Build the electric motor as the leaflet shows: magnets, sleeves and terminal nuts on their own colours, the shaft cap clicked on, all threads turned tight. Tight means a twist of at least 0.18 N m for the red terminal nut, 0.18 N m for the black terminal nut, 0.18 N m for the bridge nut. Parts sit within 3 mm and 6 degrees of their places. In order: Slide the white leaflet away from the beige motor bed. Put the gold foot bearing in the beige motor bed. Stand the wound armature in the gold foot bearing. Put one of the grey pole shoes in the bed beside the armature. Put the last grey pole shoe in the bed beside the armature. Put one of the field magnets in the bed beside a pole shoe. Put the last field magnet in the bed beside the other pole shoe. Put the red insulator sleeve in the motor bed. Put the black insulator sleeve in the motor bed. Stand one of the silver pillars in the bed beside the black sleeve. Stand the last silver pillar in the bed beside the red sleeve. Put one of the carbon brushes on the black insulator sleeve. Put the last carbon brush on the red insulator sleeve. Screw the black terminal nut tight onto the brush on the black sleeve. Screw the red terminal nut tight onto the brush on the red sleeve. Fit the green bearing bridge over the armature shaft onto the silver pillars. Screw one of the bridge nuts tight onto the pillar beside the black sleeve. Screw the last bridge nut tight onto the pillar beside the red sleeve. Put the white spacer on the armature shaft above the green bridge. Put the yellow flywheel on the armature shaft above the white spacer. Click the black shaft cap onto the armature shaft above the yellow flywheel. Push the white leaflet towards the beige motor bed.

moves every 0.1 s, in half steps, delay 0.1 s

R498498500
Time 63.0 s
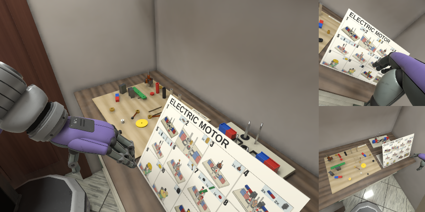C535 R469581315500600500596500528093t515490622i521603619m504605623r487605619l472601598e423537317

R498494500
R498482500e500484500
R500466502e502468502
R500448502e500450500
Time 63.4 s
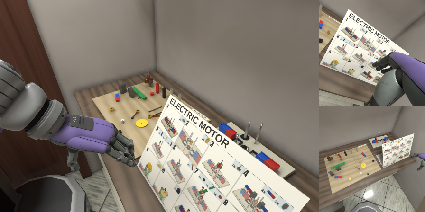C535 R469579315500600500596500528093t515490622i521603619m504605623r487605619l472601598e423536317

R498444500e500446500
R498446500e500448500
R498446500e500448500
R500446502e500448500
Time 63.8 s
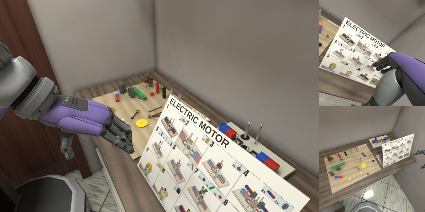C535 R469569315500600500596500528093t515490622i521603619m504605623r487605619l472601598e423526317

R498454500e500456500
R498460500e500460500
R498458500e500458500
R500460502e500460500
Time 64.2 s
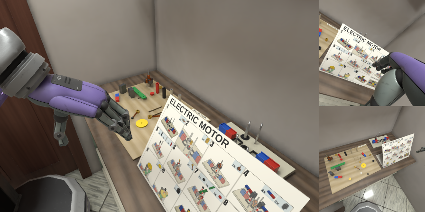C535 R468560315500600500596500528093t515490622i521603619m504605623r487605619l472601598e423517317

R500472502e500472500
hold
R498496500
hold
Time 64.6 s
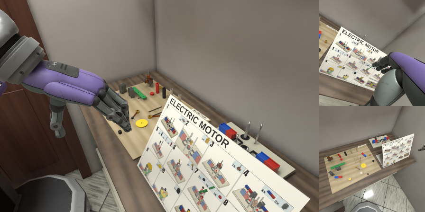C535 R469556315500600500596500528093t515490622i521603619m504605623r487605619l472601598e423512317

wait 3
Rr500499500
Ri501500500m501500500r500485503l500495503
Ri502500500r500456498l502473507
Ri502500500m502500500r503435474l506447497
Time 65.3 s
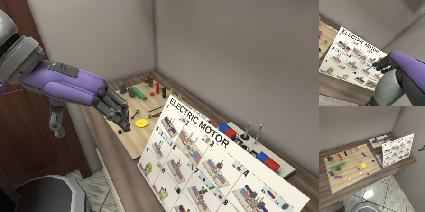C535 R469555315500600500596500528093t515490622i521603619m504605623r487601620l472600599e423512317

Rr504446459l509442475
Rr503473467l507462469
Rr501495484l505484475
Rr500498496l502495489
